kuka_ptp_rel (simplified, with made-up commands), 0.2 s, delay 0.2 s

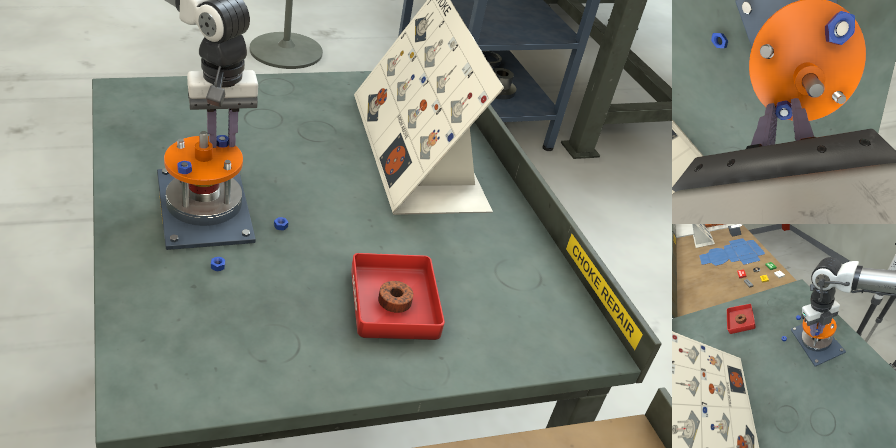R joints -42 103 92 106 79 85 -140, 717 -100 119, 0 0 -100, -97 23 0, 21. Torso joints 662. Base. Camera 323 -1219 896, 39 68 -62, 90 -43 10

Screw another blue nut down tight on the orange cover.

PTP_REL {A1 -0.04, A2 -1.14, A3 -0.85, A4 0.03, A5 0.82, A6 1.12, A7 22.97}
GRIP(0.3)
